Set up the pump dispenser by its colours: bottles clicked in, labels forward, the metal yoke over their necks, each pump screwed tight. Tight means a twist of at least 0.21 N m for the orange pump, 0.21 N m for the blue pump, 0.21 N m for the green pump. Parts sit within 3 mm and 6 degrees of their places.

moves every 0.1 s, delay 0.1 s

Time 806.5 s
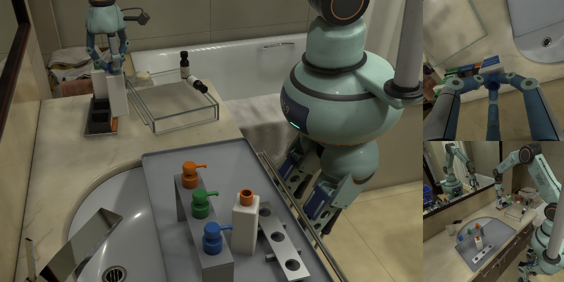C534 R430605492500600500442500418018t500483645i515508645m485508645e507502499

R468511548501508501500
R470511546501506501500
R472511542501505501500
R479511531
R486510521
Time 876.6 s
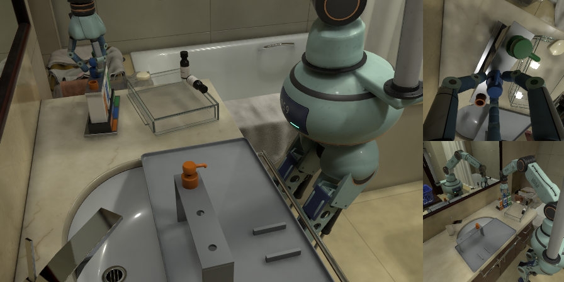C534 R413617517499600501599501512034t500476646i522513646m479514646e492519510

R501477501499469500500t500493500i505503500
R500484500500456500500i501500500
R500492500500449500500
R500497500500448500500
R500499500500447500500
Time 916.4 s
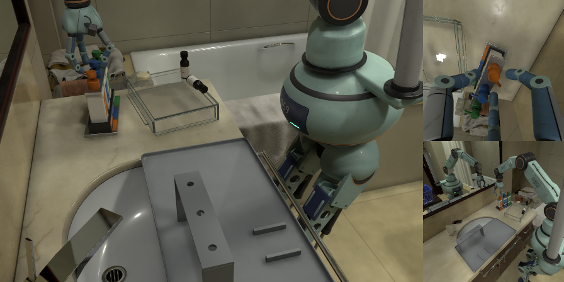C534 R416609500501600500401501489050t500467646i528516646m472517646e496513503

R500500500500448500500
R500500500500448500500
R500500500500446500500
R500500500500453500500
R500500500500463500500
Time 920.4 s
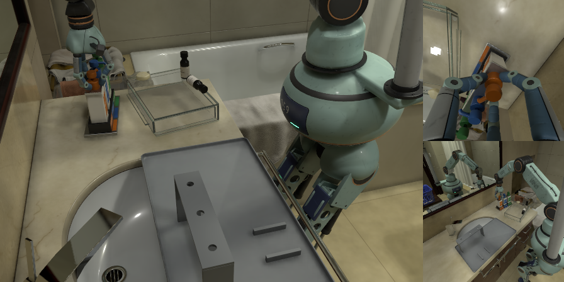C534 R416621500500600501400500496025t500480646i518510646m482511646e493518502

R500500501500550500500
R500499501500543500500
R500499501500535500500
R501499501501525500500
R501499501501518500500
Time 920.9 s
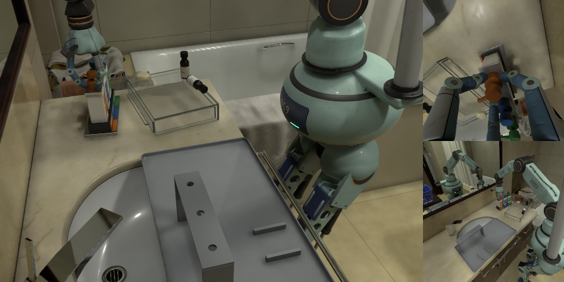C534 R416621500501600500430500571025t500480646i518509646m483511646e492518502

R500499501500513500500
R500499501500510500500i472489483m520483486
R500499500500507500500
R500499500500506500500
R500499500500505500500i470491483m519481486
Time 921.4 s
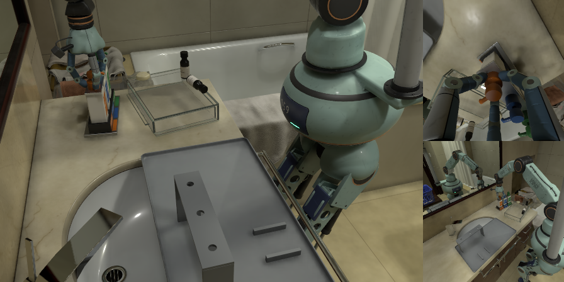C534 R416621500501600500450500587025t500480646i519508646m484512645e492518502

R500499500501505500500
R500499500501505500500
R500499501500505500500
R500499501500505500500t501520490i470492483m518480486
R500499500500506500500
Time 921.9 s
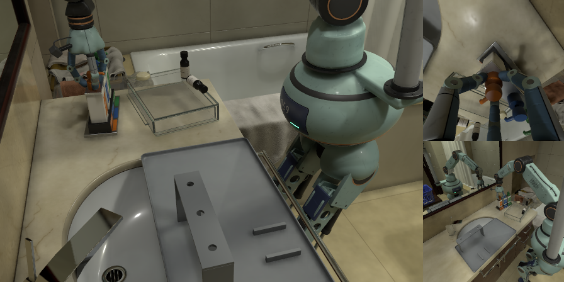C534 R416621500500600500456500590025t500480646i519507646m484512645e493518502

R500499500500506500500
R500499501500505500500t501520490i469493483m517479486
hold
hold
R500499500t501515493i477491488m515486490
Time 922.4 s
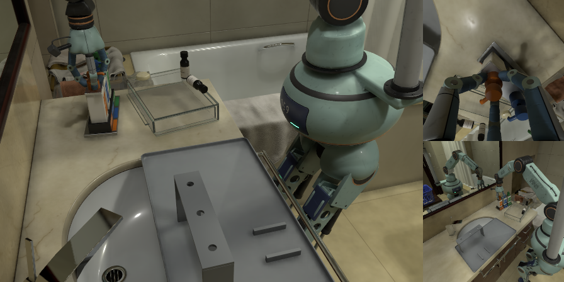C534 R416621500500600500463500593025t500480646i519507646m484512645e493518502

R500499500500500500500t500505498i491498497m505494497
Rt500499500i501501500m499500500
Rt500497500i502502500m497501500
Rt500496500i503503500m495502500
Rt500493500i505506500m492502500
Ri504506500m493501501
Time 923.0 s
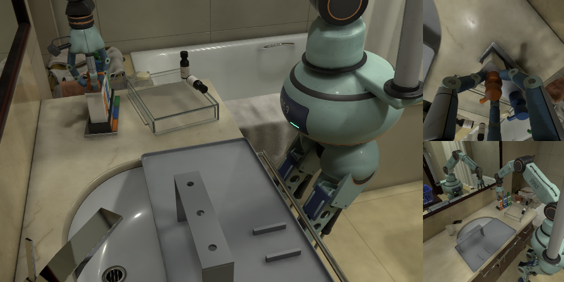C534 R416621500500600500463500593031t500476646i522508647m481514646e493518502

Rt500497500i502504500m496500501
R501497500t500494500i505505500m494502501
R502486500t500486500i512508500m487507500
R504473500
R511464501i508505500
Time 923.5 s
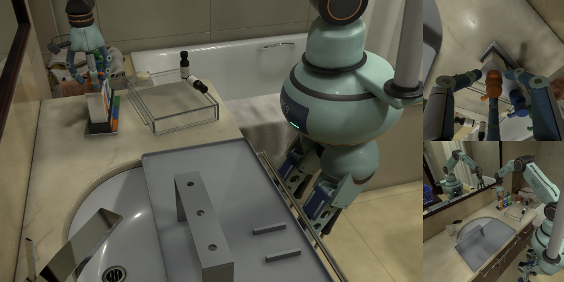C534 R416618500500600500463500593051t500466647i529516647m471517647e494516502

R520461501
R530467501
R540475502
R548482502
R550487502
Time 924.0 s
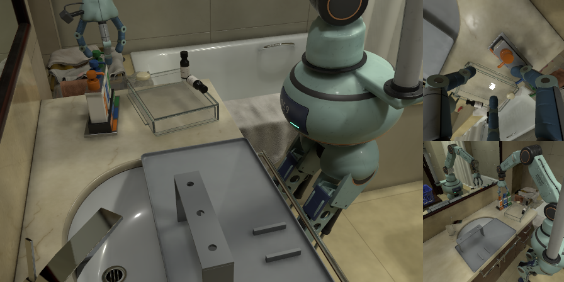C534 R429601501500600500463500593070t500457647i537521647m463522646e508500503

R542491502
R529495502
R514498501
R503500500
hold
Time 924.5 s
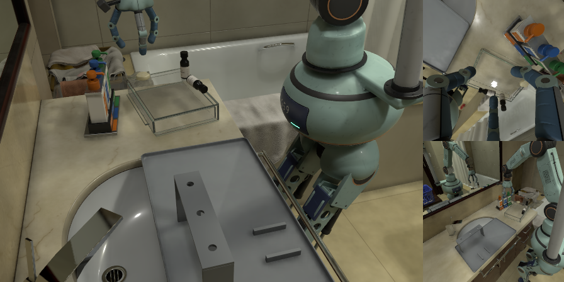C534 R448596502500600500463500593070t500457647i537521647m463522646e523489504

hold
hold
hold
hold
hold
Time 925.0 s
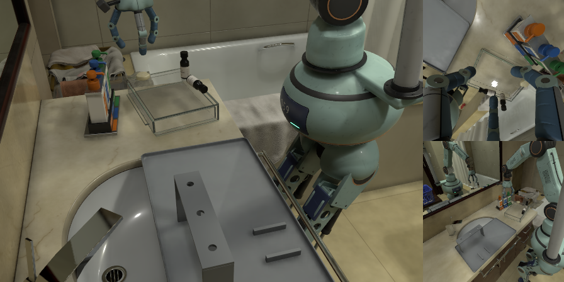C534 R448596502500600500463500593070t500457647i537521647m463522646e523489504

hold
hold
hold
hold
hold
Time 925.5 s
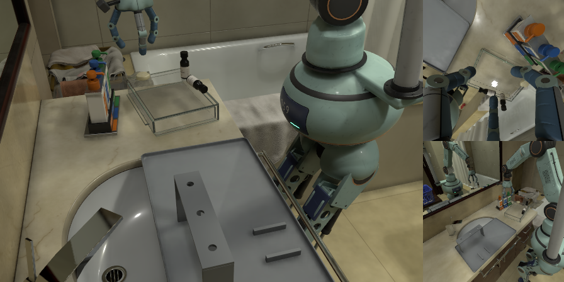C534 R448596502500600500463500593070t500457647i537521647m463522646e523489504

done
